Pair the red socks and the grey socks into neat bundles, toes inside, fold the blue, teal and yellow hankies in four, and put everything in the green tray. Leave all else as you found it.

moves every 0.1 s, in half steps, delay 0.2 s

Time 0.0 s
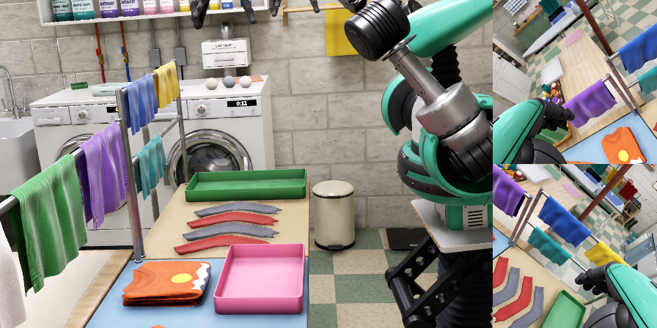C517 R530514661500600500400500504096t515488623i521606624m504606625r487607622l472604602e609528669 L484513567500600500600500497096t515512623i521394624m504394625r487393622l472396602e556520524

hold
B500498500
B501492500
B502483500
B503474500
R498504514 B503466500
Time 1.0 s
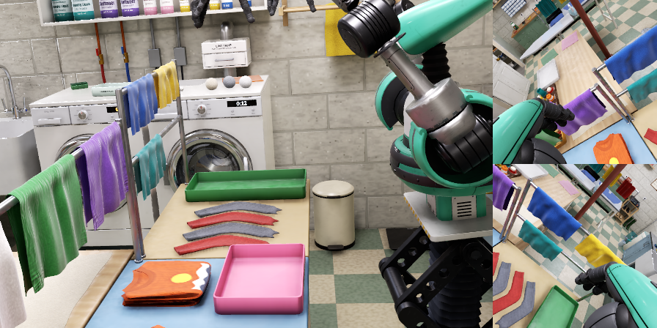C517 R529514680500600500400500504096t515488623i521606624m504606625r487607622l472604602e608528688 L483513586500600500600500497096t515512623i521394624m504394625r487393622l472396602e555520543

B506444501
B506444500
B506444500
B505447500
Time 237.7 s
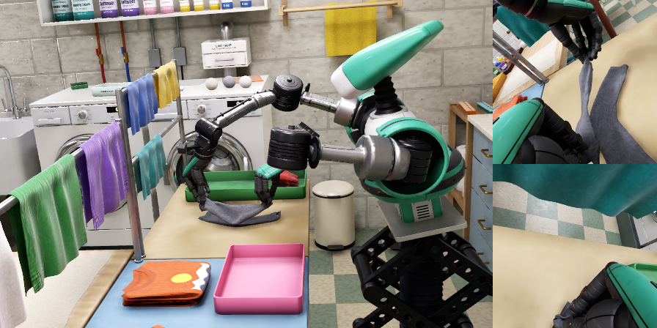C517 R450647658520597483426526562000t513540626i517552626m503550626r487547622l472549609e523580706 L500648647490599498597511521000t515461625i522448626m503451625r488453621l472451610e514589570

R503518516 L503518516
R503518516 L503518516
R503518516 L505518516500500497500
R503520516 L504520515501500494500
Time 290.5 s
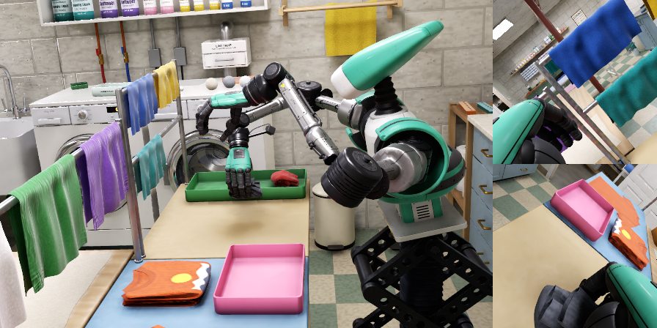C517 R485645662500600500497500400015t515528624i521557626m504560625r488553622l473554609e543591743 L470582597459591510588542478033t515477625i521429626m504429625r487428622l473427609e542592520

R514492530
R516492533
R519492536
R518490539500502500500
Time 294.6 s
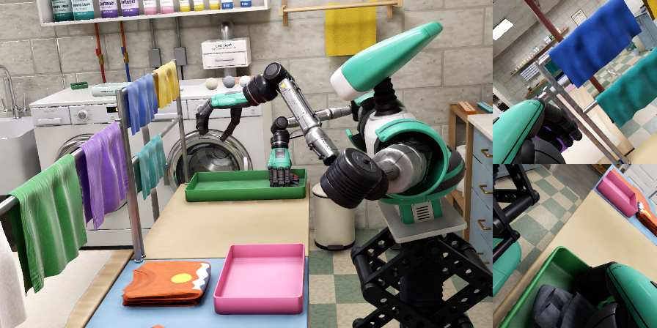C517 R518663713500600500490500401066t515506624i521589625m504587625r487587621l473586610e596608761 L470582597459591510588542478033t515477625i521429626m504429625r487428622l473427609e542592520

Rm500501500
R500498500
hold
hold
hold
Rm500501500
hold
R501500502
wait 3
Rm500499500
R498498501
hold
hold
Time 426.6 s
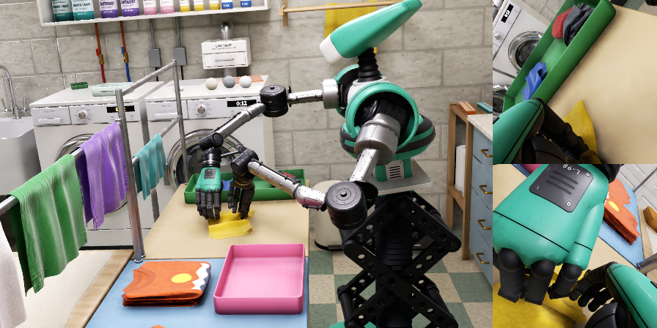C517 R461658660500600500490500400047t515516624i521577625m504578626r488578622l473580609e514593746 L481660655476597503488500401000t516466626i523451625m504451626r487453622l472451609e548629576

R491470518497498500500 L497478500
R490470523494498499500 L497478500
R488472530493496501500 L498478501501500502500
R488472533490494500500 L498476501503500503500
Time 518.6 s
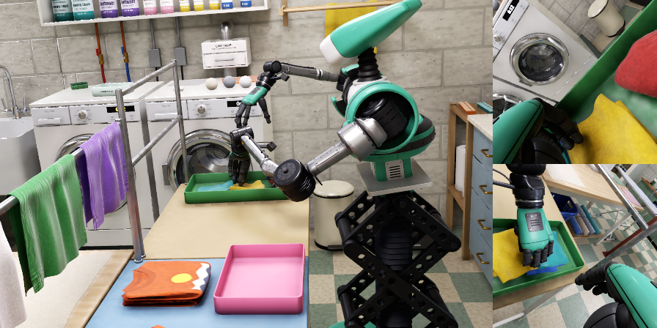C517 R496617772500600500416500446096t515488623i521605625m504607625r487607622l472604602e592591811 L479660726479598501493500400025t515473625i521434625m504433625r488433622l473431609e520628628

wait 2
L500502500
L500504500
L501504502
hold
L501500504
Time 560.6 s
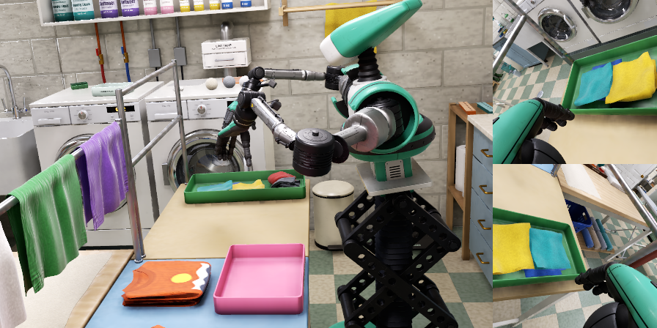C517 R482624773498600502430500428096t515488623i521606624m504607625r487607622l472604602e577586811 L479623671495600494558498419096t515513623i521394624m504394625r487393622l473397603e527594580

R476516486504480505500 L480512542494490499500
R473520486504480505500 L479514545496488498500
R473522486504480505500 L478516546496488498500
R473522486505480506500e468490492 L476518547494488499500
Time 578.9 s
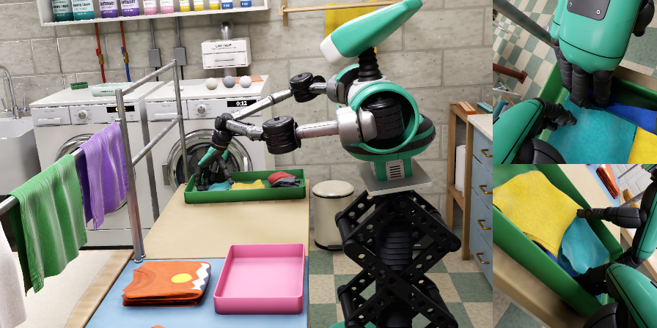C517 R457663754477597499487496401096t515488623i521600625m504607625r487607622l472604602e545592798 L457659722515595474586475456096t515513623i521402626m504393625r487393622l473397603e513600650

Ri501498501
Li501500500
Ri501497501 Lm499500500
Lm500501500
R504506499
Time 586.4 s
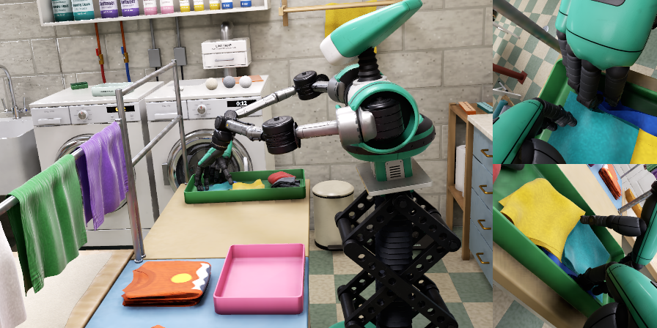C517 R461660756475597502487498401096t515488623i522602625m504607625r487607622l472604602e550590802 L457659722515595474586475456096t515513623i520404626m504394626r487393622l473397603e513600650

R503500507
R501502504 Li500499500
hold
Li500500501
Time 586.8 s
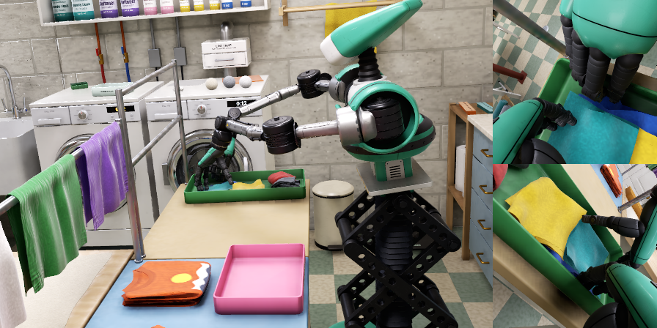C517 R462659758473596504486500401096t515488623i521605624m504607625r487607622l472604602e552590803 L457659722515595474586475456096t515513623i521403626m504394625r487393622l473397603e513600650

hold
Lm500500501
Li501498499
Li501496498
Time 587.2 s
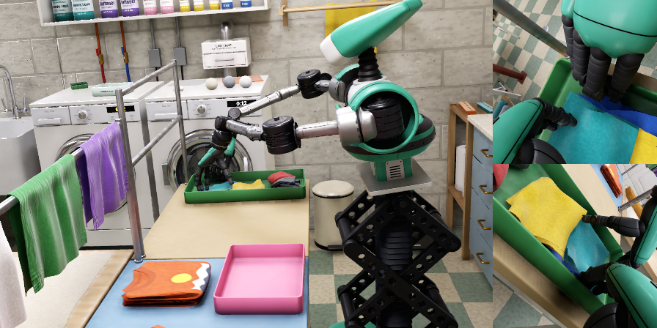C517 R462659759473596504486500401096t515488623i521606624m504607625r487607622l472604602e553590803 L457659722515595474586475456096t515513623i520404627m504394625r487393622l473397603e513600650

Li501494498
Li501491497
Li501489496
Li501488496
Li501488496
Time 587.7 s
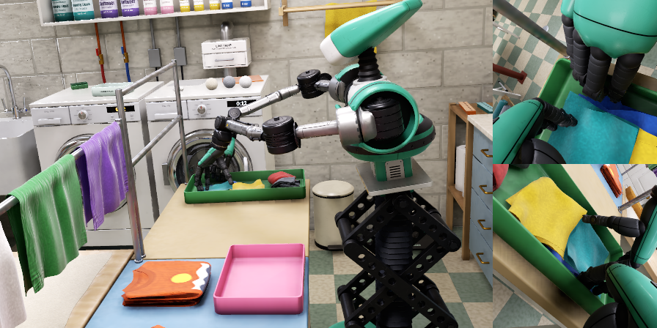C517 R462659759473596504486500401096t515488623i521606624m504607625r487607622l472604602e552590803 L457659722515595474586475456096t515513623i521402627m504394625r487393622l473397603e513600650

Li501489496
hold
Li500494497
hold
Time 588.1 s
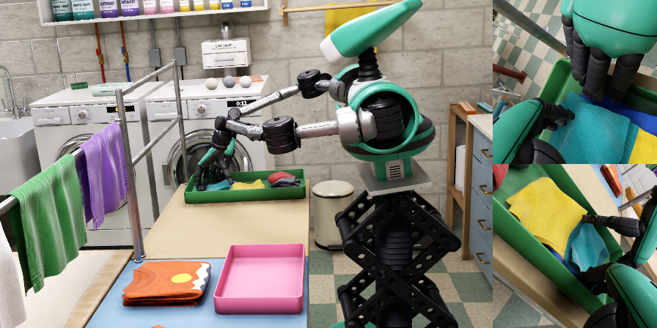C517 R462659759473596504486500401096t515488623i521606624m504607625r487607622l472604602e552590803 L457659722515595474586475456096t515513623i521393624m504394625r487393622l473397603e513600650

Li500496498
hold
R496498501 L499500498i500496498
R487496500 L499496498
R479496499 L499490498i500497498
R472502497 L500482497m500500499
R471508495 L501478494i500499500
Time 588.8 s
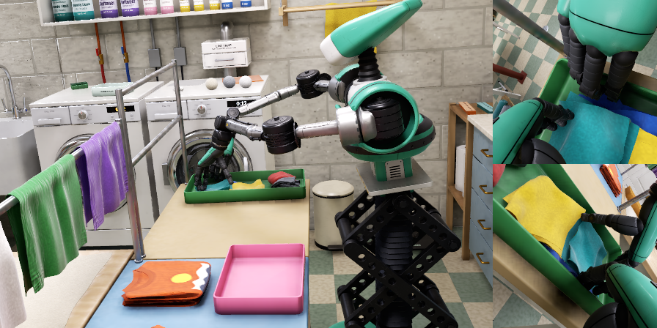C517 R460659759473596504486500401096t515488623i521606624m504607625r487607622l472604602e551590802 L457658722515595474586474456096t515513623i521393624m504394626r487393622l473397603e513600650

R478514495501500502500 L503478488i500499500m500499500
R486516498 L503482482i500501500m500500501
R494516499 L504486479i500501500
R499512498 L505492483
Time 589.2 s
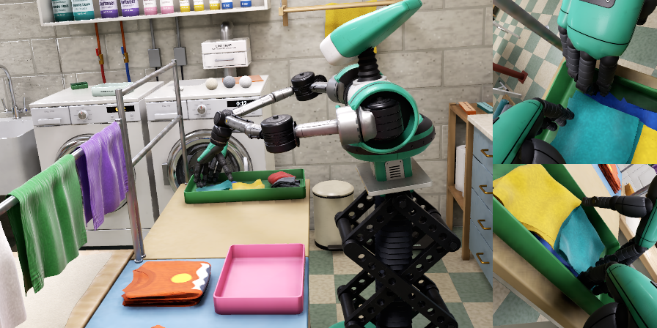C517 R455661758473596504486500401096t515488623i521606624m504607625r487607622l472604602e546592799 L458654719515595474586474456096t515513623i521395624m504393625r487393622l473397603e512598646

R500508497e496496498 Li500497499
R500504497 L502500499
R501504494
hold
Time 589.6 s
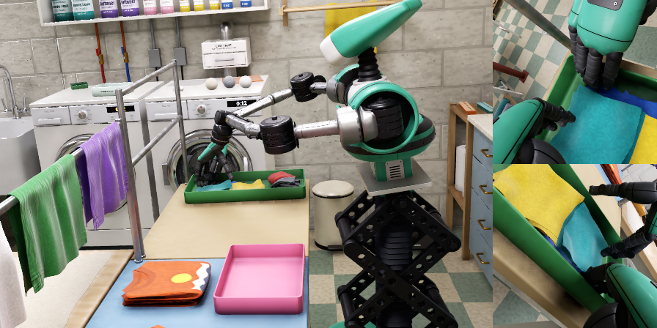C517 R455663758472596504486500401096t515488623i521605624m504607625r487607622l472604602e546592799 L458653717515595474586474456096t515513623i521397625m504394626r487393622l473397603e511598644

R499504493
R499504493i501502499
R501502492
R501502492i501503499
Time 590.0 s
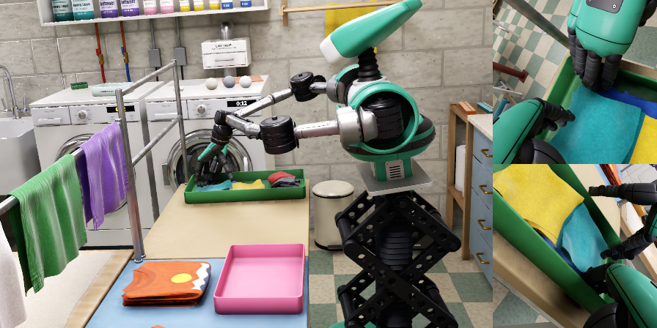C517 R455663756472596503486499401096t515488623i520604624m504607625r487607622l472604602e545592799 L458653717515595474586474456096t515513623i521396625m504394626r487393622l473397603e511598644

hold
R501502494i501500500
R501502492i501498501
R501502492i501497501
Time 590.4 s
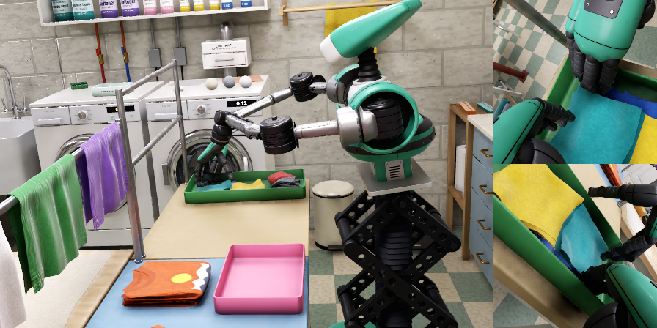C517 R455663756472596504486500401096t515488623i520605624m504607625r487607622l472604602e545591798 L458653717515595474586474456096t515513623i521396625m504394626r487393622l473397603e511598644

R499502493i501497501
R499504493i501497501
R501504494i501497501
R502504493
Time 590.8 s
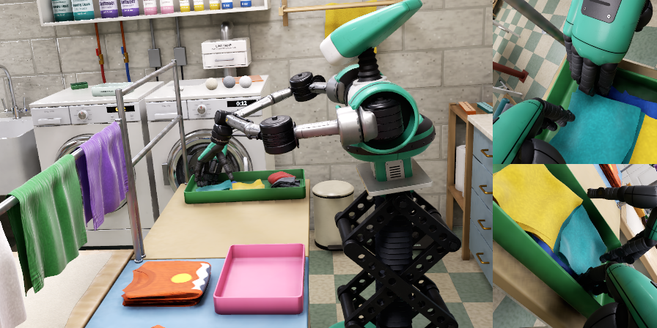C517 R455663754472596503486499401096t515488623i521600625m504607625r487607622l472604602e545591798 L458653717515595474586474456096t515513623i521396625m504394626r487393622l473397603e511598644

R501504494i501498500
hold
R500502500i502500500
R501498504i502500501
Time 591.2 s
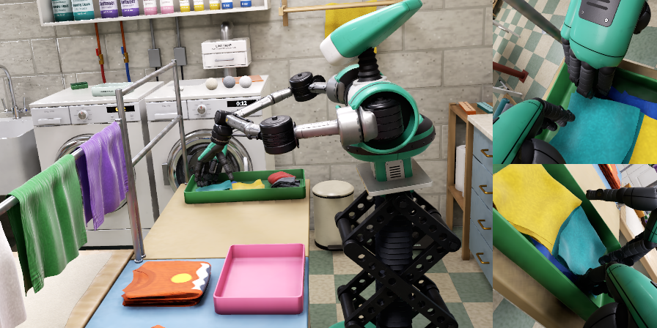C517 R455662753472596503486499401096t515488623i520597626m504607625r487607622l472604602e545591798 L458653717515595474586474456096t515513623i521396625m504394626r487393622l473397603e512598644

R502496506i502499501
R502490506
R502480506i500498500
R501474504i499504499
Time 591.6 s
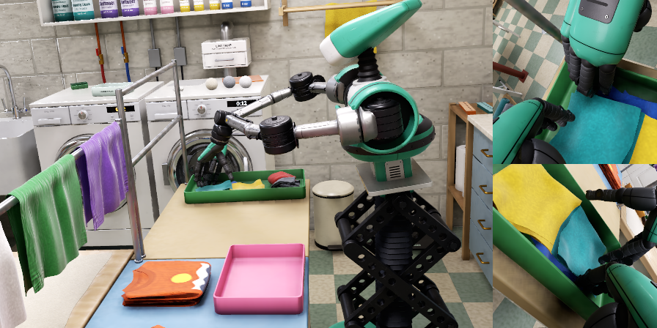C517 R455662754473596504486500401096t515488623i522597627m504607625r487607622l472604602e545591798 L458653717516595474586474456096t515513623i521396625m504394626r487393622l473397603e511598644

R504474505i499509498
R506478508i499508498
R510484512i500504499
R511492514
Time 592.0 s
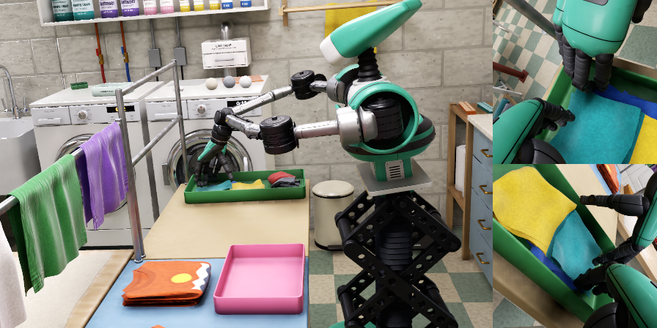C517 R455657755472596504486500401096t515488623i521604625m504607625r487607622l472604602e547590800 L458653717515595474586474456096t515513623i521396625m504394626r487393622l473397603e511598644

Ri500502499
R503498503
hold
hold
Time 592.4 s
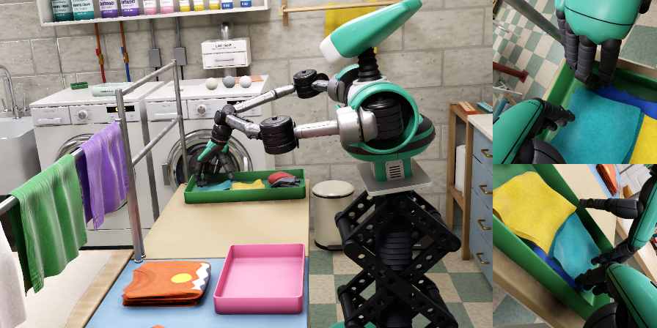C517 R457656757473596504486500401096t515488623i521603625m504607625r487607622l472604602e548589801 L458653717515595474586474456096t515513623i521396625m504394626r487393622l473397603e511598644

hold
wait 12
R510504502502500499500
R519510508
R523516510504500499500
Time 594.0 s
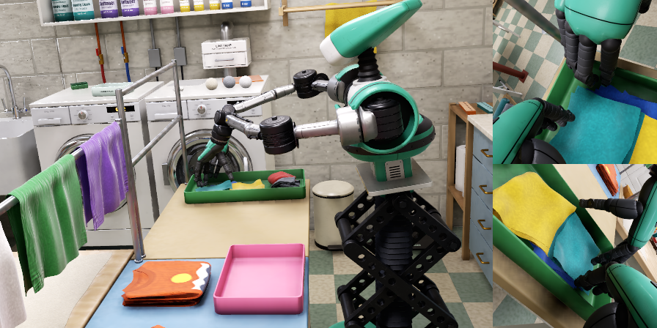C517 R457656757473596504486500401096t515488623i521602625m504607625r487607622l472604602e549589801 L458653717516595474586474456096t515513623i521396625m504394626r487393622l473397603e511598644

R522520505504500499500
R515520503
R510522502e504498502
R504516502i501503499
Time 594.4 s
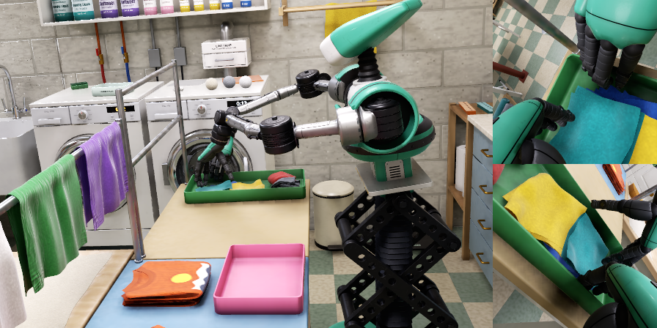C517 R461659759473596507486503401096t515488623i520604625m504607625r487607622l472604602e552590802 L458653717515595474586474456096t515513623i521396625m504394626r487393622l473397603e512598644

R502512499
R502510499
R500508497
R499506496
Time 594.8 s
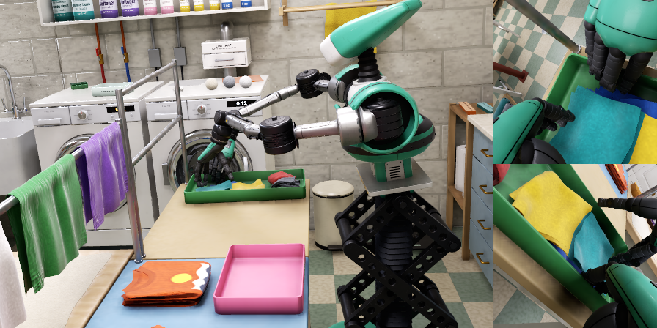C517 R462662758474596507486503401096t515488623i521607624m504607625r487607622l472604602e551590802 L458653717516595474586474456096t515513623i521396625m504394626r487393622l473397603e511599644

Ri501500500
R497504497i501500500
R496504498
R494502499
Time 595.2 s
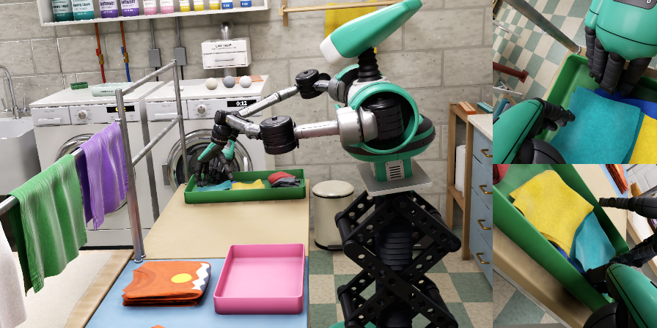C517 R462662758473596506486503401096t515488623i521606624m504607625r487607622l472604602e551590802 L458653717515595474586474456096t515513623i521396625m504394626r487393622l473397603e511599644

R494502499503500500500
R493504501
R493504501i499501499
R493504501
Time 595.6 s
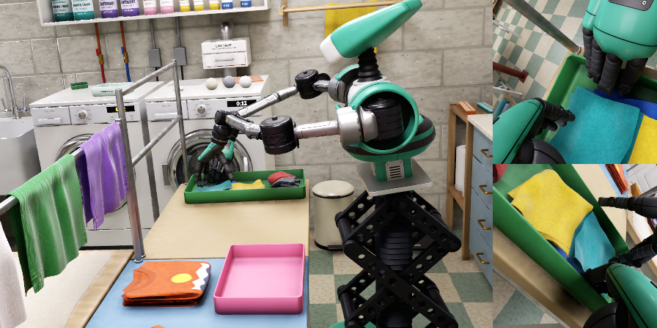C517 R461662758473596507486503401096t515488623i523605624m504607625r487607622l472604602e550590802 L458653717515595474586474456096t515513623i521396625m504394626r487393622l473397603e511599644

R492504499i498501499
R490504500
R490504500i498502499
R491504502i498503499
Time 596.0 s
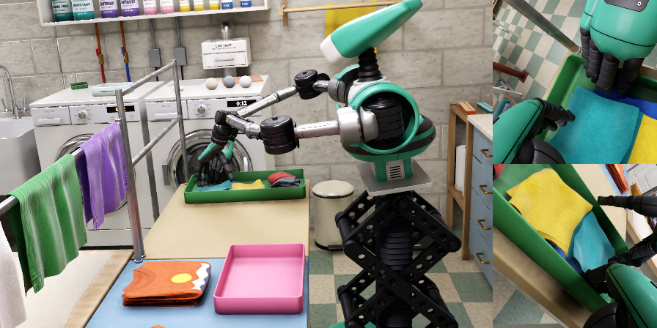C517 R460662757473596506486503401096t515488623i522604625m504607625r487607622l472604602e549590801 L458653717515595474586474456096t515513623i521396625m504394626r487393622l473397603e511599644

R491504502
R491504502i498502499
R492502499
R492502499
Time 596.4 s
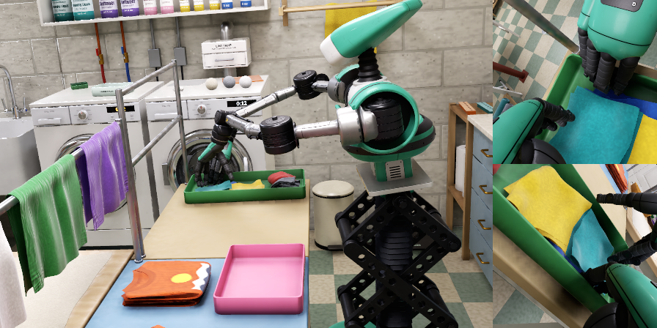C517 R459663758473596506486503401096t515488623i521608624m504607625r487607622l472604602e548590801 L458653717515595474586474456096t515513623i521396625m504394626r487393622l473397603e511599644

hold
R494500499i499498500
Ri499498501
hold
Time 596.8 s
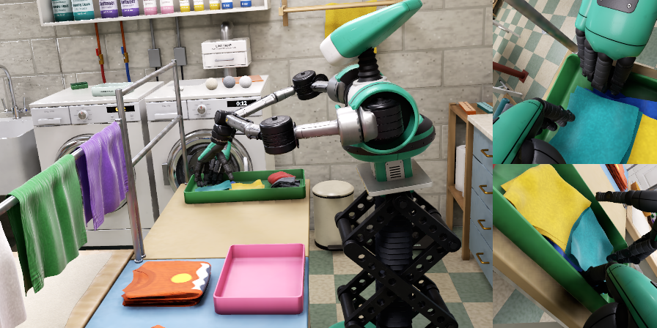C517 R458663757473596506486503401096t515488623i521608623m504607625r487607622l472604602e548590800 L458653717515595474586474456096t515513623i521396625m504394626r487393622l473397603e511599644

Ri499497501
hold
Ri500497501
R498502501
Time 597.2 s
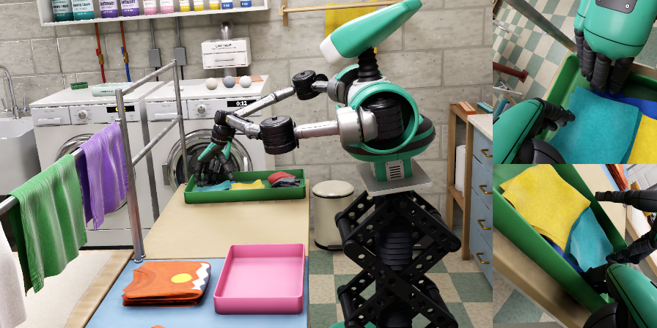C517 R458662757473596507486503401096t515488623i520607623m504607625r487607622l472604602e548590800 L458653717515595474586474456096t515513623i521396625m504394626r487393622l473397603e511599644

hold
Ri500497501
Ri500496501
hold
Ri501496502
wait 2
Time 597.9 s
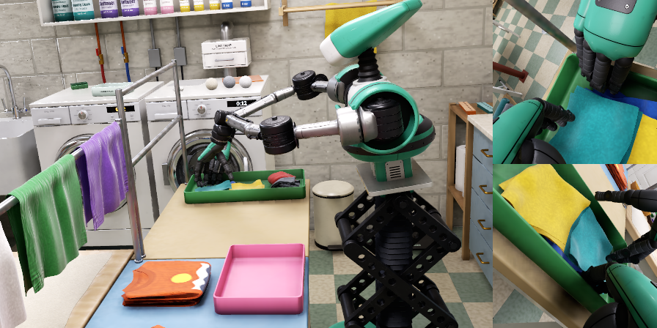C517 R458662757473596507486503401096t515488623i521607623m504607625r487607622l472604602e548590800 L458653717515595474586474456096t515513623i521396625m504394626r487393622l473397603e511599644

R497502503i501495501
R494502502
R494502502
R494502502
